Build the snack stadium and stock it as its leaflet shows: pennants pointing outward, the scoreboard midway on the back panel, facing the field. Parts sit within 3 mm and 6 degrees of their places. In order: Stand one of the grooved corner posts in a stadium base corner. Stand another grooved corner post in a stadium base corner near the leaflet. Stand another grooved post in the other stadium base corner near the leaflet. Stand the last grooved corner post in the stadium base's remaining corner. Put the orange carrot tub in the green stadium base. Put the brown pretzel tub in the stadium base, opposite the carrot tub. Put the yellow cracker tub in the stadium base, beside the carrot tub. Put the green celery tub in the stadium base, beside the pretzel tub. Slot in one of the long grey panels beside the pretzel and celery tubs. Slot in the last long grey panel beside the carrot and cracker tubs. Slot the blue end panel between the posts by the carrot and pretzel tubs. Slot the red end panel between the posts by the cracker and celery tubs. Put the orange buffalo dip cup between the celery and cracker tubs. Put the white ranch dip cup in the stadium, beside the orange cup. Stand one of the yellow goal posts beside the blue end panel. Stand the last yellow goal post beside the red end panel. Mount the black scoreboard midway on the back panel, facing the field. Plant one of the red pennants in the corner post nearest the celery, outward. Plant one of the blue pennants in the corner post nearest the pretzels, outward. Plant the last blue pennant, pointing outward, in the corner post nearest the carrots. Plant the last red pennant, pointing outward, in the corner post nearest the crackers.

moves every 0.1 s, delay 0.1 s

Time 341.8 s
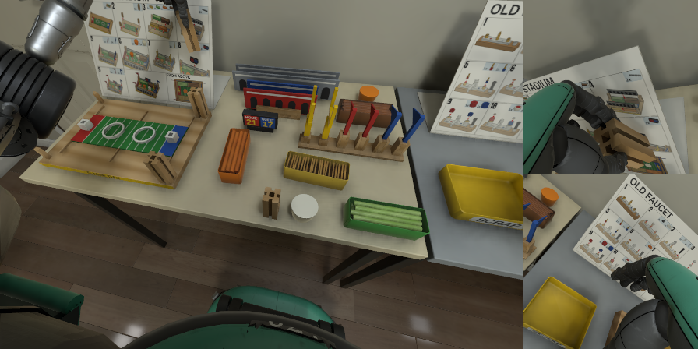C557 R624545288500600500520500598096t515488623i521606624m504606625r487607622l472604602e625531188 L453552400501600501532501405027t514473624i522432628m503431629r490460566l479461560e424539307 E513548

B492558500
B492556500
B493550500
B494543501
B495534501
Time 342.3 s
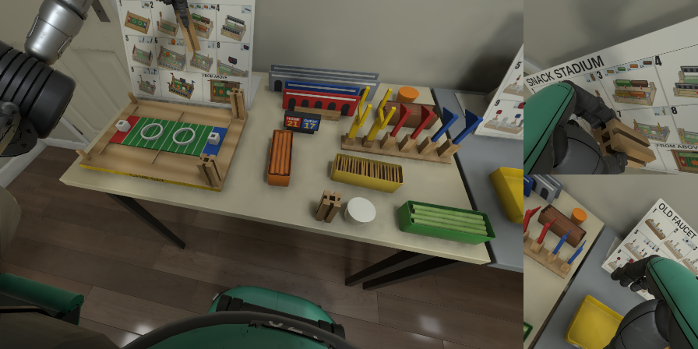C557 R624544288501600500520500598096t515488623i521606624m504606625r487607622l472604602e626531188 L454552400502600501532501405027t514473624i522432628m503431629r490460566l479461560e425539306 E513548

B496524500
B498512500
hold
hold
hold
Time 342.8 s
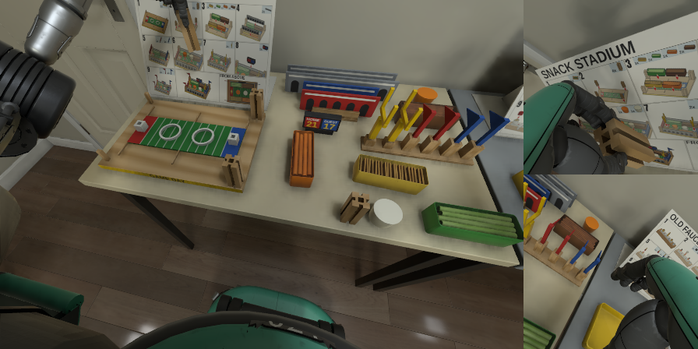C557 R624544288501600500520500598096t515488623i521606624m504606625r487607622l472604602e626531188 L453552400501600501532501405027t514473624i522432628m503431629r490460566l479461560e425539306 E513548

hold
hold
hold
hold
L499500499
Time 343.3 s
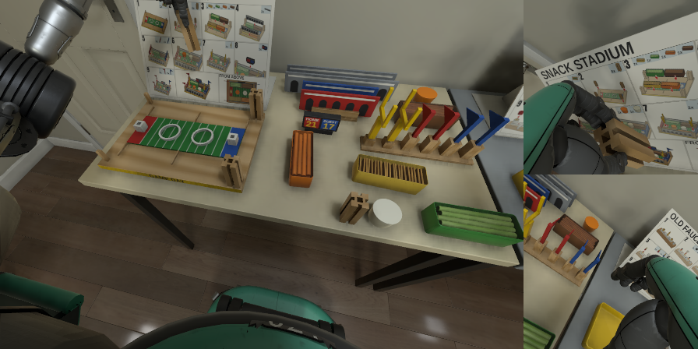C557 R624544288500600500520500598096t515488623i521606624m504606625r487607622l472604602e626531188 L454552400501600501532501405027t514473624i522432628m503431629r490460566l479461560e425539306 E513548

L491504499500503500500
L480510498500507500500
L467516496500510500500
L459520495500513500500
L455522495499515499500
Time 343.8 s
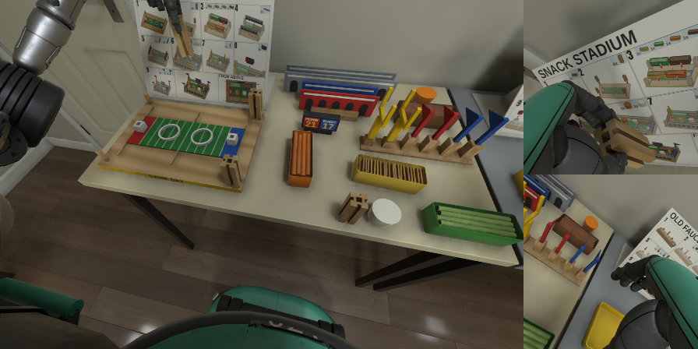C557 R624545288500600500520500598096t515488623i521606624m504606625r487607622l472604602e625531188 L444556398501600501522501402027t514473624i522432628m503431629r490460566l479461560e415543301 E513548

L455523494499515499500
L455523494500515500500
L455523494500515500500
L455522495500515499500
L458521495500514499500
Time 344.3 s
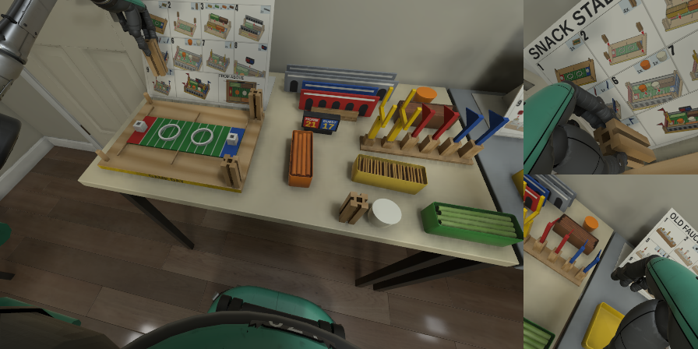C557 R624544288500600500520500598096t515488623i521606624m504606625r487607622l472604602e625531188 L421568396501600500495500400027t514473624i522432628m503431629r490460566l479461560e403547292 E513548

L466517496500511500500
L475513497500508500500
L487507498
hold
L500499500
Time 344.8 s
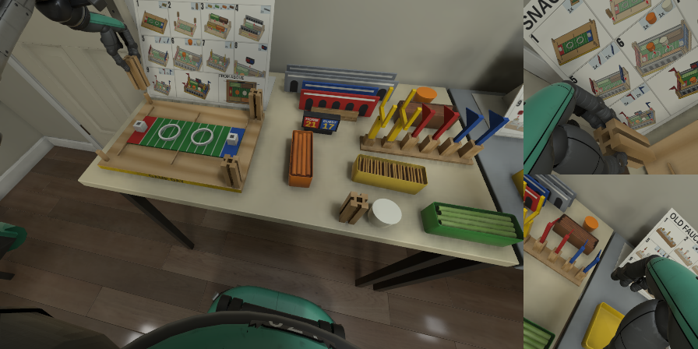C557 R624544288500600500520500598096t515488623i521606624m504606625r487607622l472604602e626531188 L408575394502600500480500402027t514473624i522432628m503431629r490460566l479461560e400548290 E513548

hold
L500500500
L498504499503499501500
L498507498506498502500
L498508497507498502500e486502485
L499507498506499501500
